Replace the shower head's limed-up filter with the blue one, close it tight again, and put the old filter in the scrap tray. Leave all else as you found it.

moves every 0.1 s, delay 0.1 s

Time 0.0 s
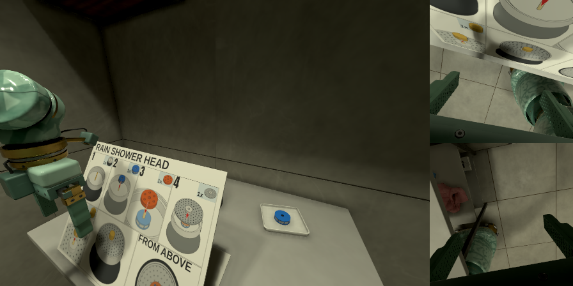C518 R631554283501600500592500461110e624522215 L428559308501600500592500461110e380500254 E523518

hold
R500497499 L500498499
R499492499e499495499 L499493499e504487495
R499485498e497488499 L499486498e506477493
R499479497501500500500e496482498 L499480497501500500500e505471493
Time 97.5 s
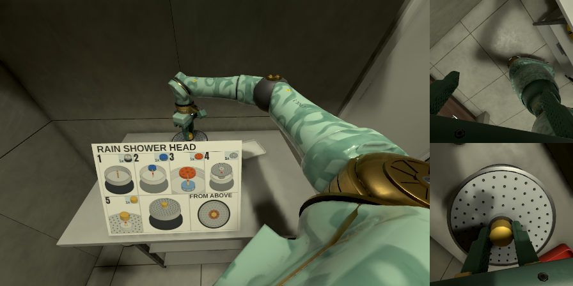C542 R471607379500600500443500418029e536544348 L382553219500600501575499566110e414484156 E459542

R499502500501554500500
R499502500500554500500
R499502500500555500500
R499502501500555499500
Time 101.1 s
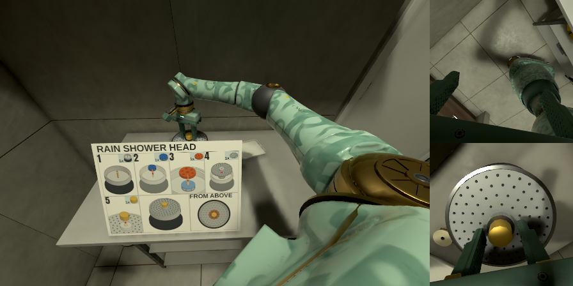C542 R471608379500600500402500522044e536548347 L382552219500600501575499566110e414484156 E459542

R501499500500447500500
R501499499500447500500
R500499499499447501500
R500499500499447501500
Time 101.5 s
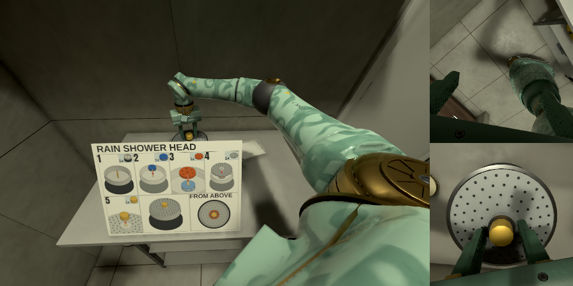C542 R471607379500600500416500447044e536545348 L382552219500600501575499566110e414484156 E459542

R500499500500447500500
R500499500500447500500
R500499499500447500500
R501499500500446501500
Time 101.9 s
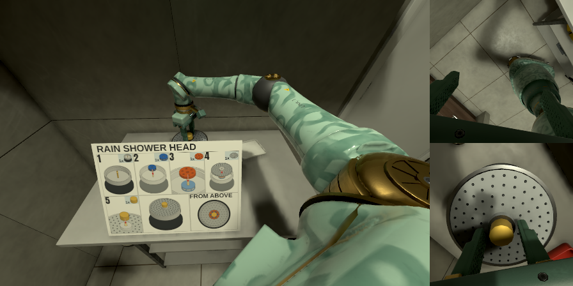C542 R471607379500600500469500405044e536543348 L382552219500600501575499566110e414484156 E459542

R501500500500447500500
R501499500500447500500
R500499499499447500500
R500499500499459500500
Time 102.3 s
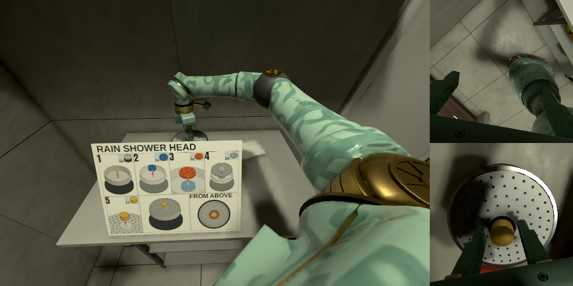C542 R471607379500600501545500411044e536541348 L382552219500600501575499566110e414484156 E459542

R500500500500479500500
hold
hold
R501499500500501500471
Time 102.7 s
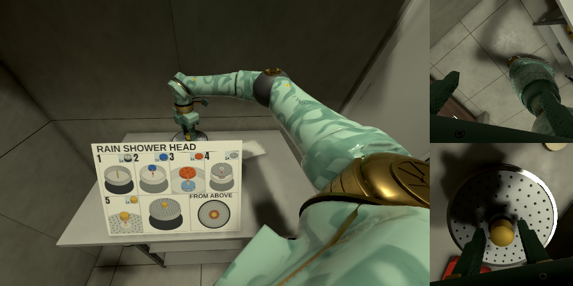C542 R471607379500600500568500427044e535540348 L382552219500600501575499566110e414484156 E459542

hold
hold
hold
R500499500500511500500
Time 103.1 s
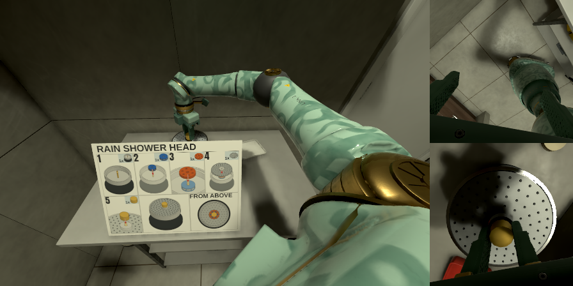C542 R471607379500600500568500426029e535540348 L382552219500600501575499566110e414484156 E459542

R500499500500532500500
R500499500501548500500
R500499500501553500500
R500499500500553500500
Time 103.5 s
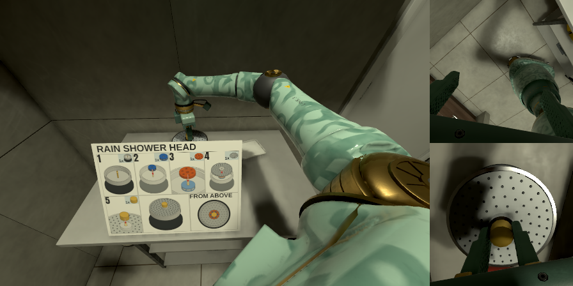C542 R471607378500600500524500403029e536541348 L382552219500600501575499566110e414484156 E459542

R499499500501553500500
R499499501501553500500
R499499501501553500500
R500499501501554500500e501509500
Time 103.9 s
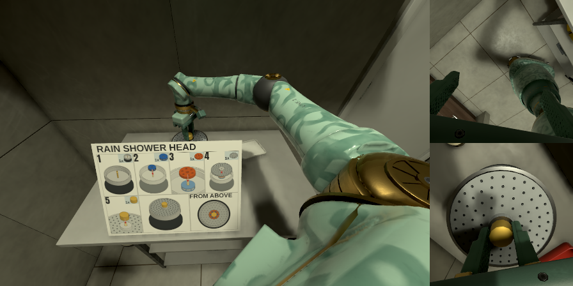C542 R471607378500600500448500415029e536543348 L382552219500600501575499566110e414484156 E459542

R500499501501553500500
R500499501501553500500
R500499501501553499500
R500499501501554499500
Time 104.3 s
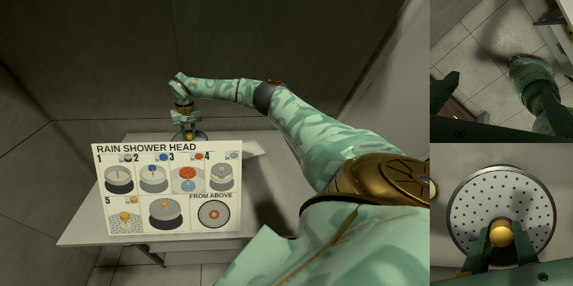C542 R471607378500600500403500476029e536546348 L382552219500600501575499566110e414484156 E459542

R500499501501554499500
R500499501500553499500
R500499501500552499500
R500499501500553499500
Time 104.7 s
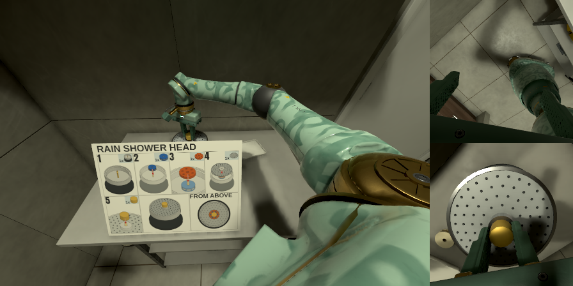C542 R471607378500600499420500560029e536550347 L382552219500600501575499566110e414484156 E459542

R500499501501553499500
R500499501500553499500
R500499501500553500500
R500499500500553500500
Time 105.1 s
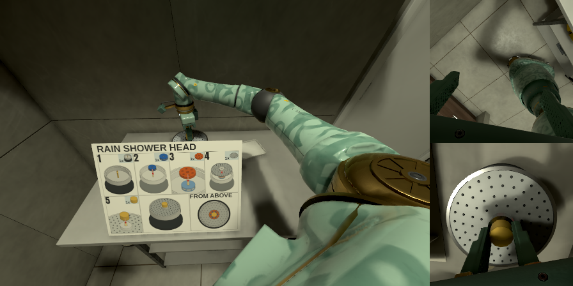C542 R471607379500600500485500599029e536553347 L382552219500600501575499566110e414484156 E459542

R500499500500553500500
R500499500500553500500
R500499500500554500500
R500499500500542500500
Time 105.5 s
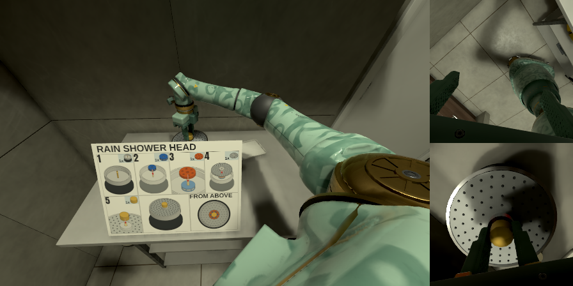C542 R471607378500600500551500586029e536555347 L382552219500600501575499566110e414484156 E459542

R500499500500520500500
R500499500500505500500
hold
hold
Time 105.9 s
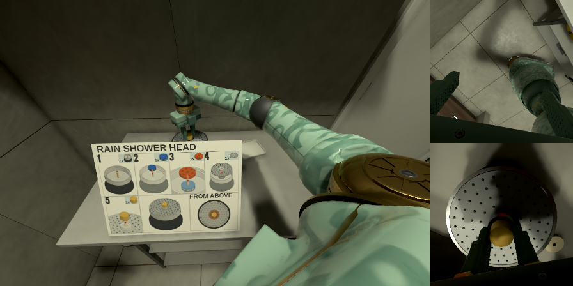C542 R471607379500600500573500568029e536557346 L382552219500600501575499566110e414484156 E459542

R500499500500500500515
hold
hold
hold
R500500499500488500500
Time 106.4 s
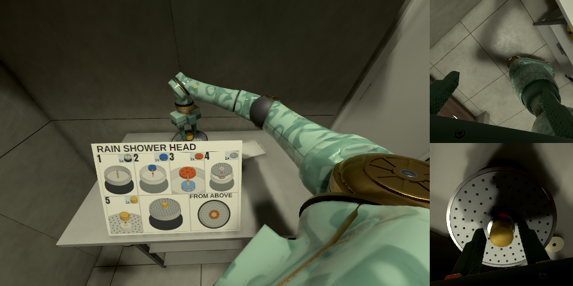C542 R471607379500600500573500568044e536557346 L382553219500600501575499566110e414484156 E459542

R500500499500467500500
R500499500500452500500
R501499500500448500500
R501499500500447500500
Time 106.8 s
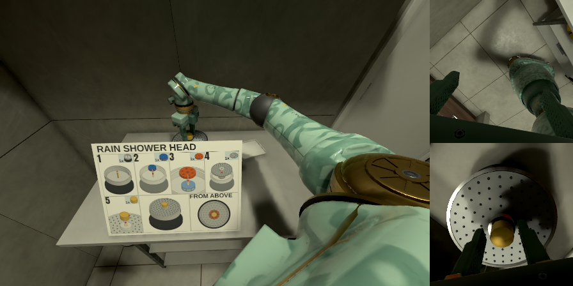C542 R471607379500600500531500595044e536554347 L382553219500600501575499566110e414484156 E459542

R501500500500446500500
R500500500500447500500
R501500500500447500500
R501499499500447500500
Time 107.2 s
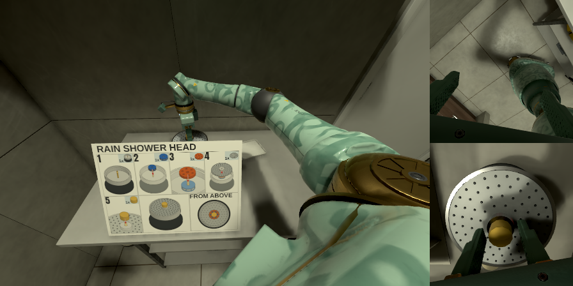C542 R471608379500600500455500589044e536550347 L382552219500600501575499566110e414484156 E459542

R500499499500447501500
R500499499500447501500
R501500500500447500500
R500499500500447500500
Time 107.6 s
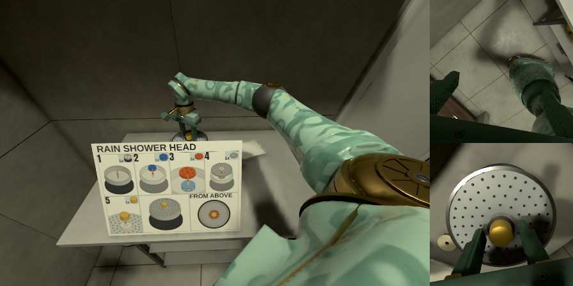C542 R471607378500600500409500540044e536548347 L382552219500600501575499566110e414484156 E459542

R500499500500447500500
R500499500500447500500
R501500500500447500500
R501499500500447500500
